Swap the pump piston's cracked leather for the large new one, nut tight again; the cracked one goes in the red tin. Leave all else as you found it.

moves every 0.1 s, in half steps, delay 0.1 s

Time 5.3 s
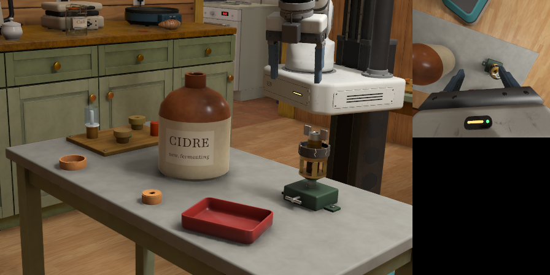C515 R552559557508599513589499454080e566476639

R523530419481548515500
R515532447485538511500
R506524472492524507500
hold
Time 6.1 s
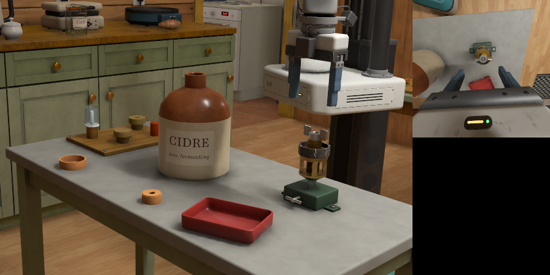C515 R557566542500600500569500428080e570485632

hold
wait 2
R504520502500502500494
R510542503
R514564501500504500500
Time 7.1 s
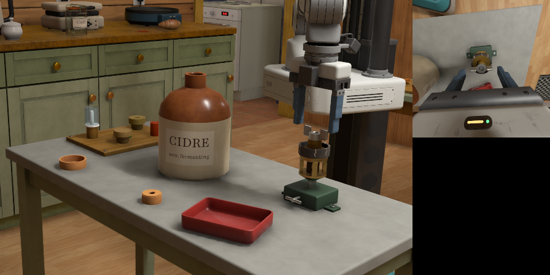C515 R560580542500600500567500426074e571489629

hold
hold
R500498500500502500470
hold
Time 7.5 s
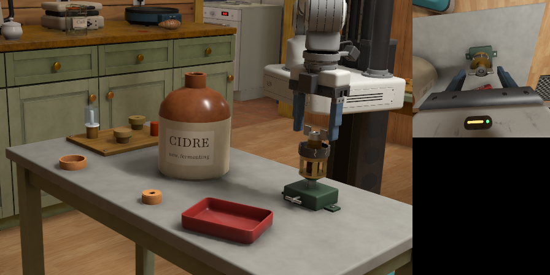C515 R560582542500600500567500426074e571490629

hold
hold
hold
R502500500
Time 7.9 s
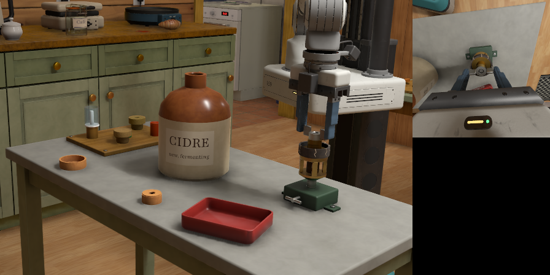C515 R560582542500600500567500425056e571490629

hold
hold
R502500500500484500500
R502500500500468500500
R502500502500460500500
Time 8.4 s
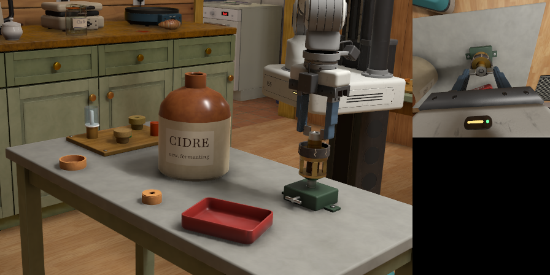C515 R560582542500600500569500428056e571490629

R502500502500460500500
R502500502500460500500
R502500502500460500500
R502500502500460500500
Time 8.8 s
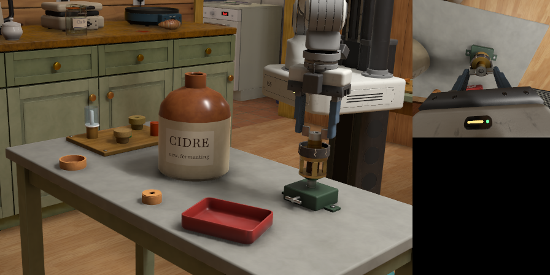C515 R560582542500600500586500450056e571490629

R502500502500464500516
R502500502500476500500
hold
hold
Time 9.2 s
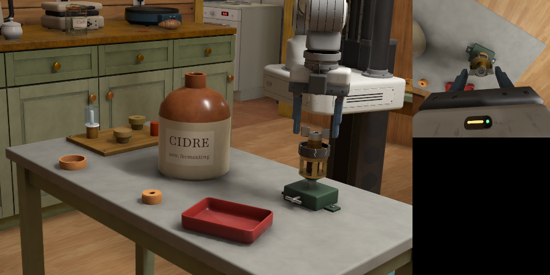C515 R560582542500600500596500472068e572489629

hold
hold
R505494518
R506490534
R495486542
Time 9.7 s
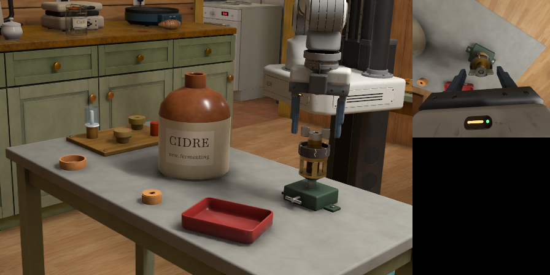C515 R560582543500600500596500472072e572488630

R478492539
R458498533
R446498529
R441498510
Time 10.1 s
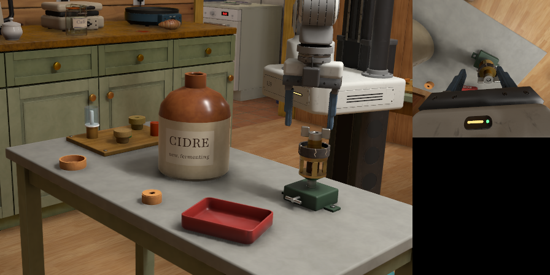C515 R558581550500600500596500472072e570480635

R441498486
R452500461
R467500444
R494500435
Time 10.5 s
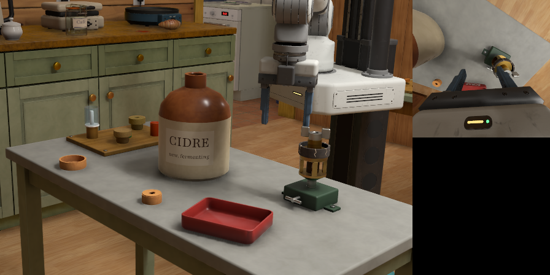C515 R545580550500600500596500472072e564484634

R516500437
R541498456
R557498482
R559498514
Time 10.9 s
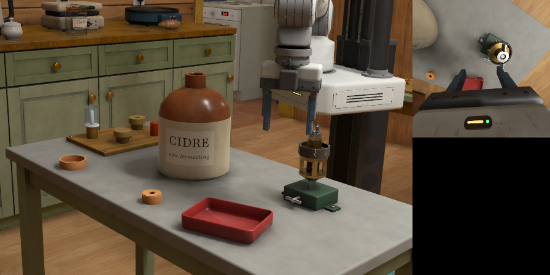C515 R547580538500600500596500473071e565497627

R552500539
R530498560
R508498567
R480498559
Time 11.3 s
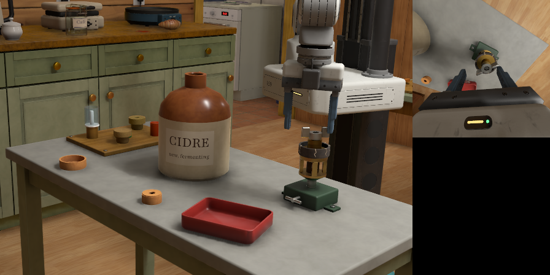C515 R557580544500600500596500472072e570487631

R459500544
R445500517
R441500488
R450498459
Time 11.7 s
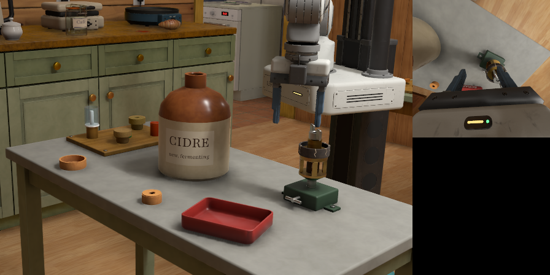C515 R551580553500600500596500472072e567480636

R468500442
R496500436
R520500439
R545498459
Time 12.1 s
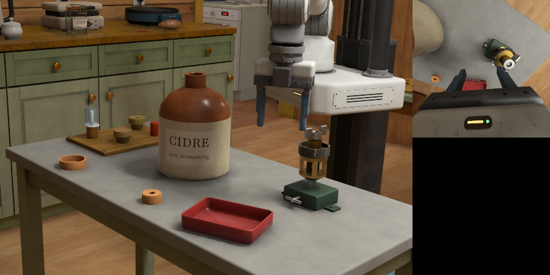C515 R544580543500600500596500473072e563491630

R557498484
R557498516
R550500541
R528498560
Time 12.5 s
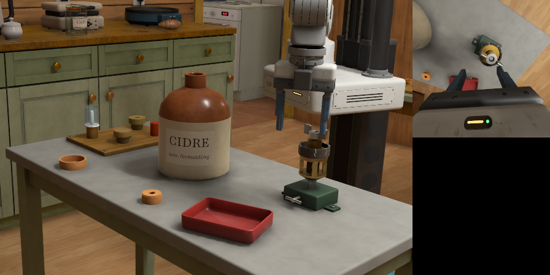C515 R553580539500600500596500472071e568494627

R506498568
R478498559
R457500541
R445500513
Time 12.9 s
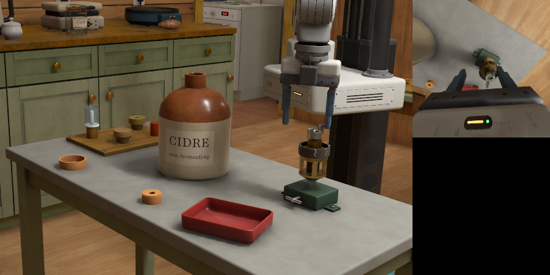C515 R556580551500600499596500472072e569481635

R441500486
R453498457
R470498440
R498500434
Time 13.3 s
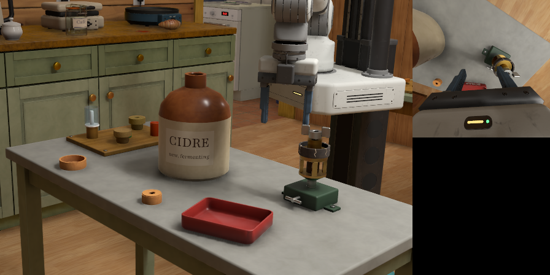C515 R546579551500600500596500472072e564484633

R522500441
R547500461
R557498486
R557498518
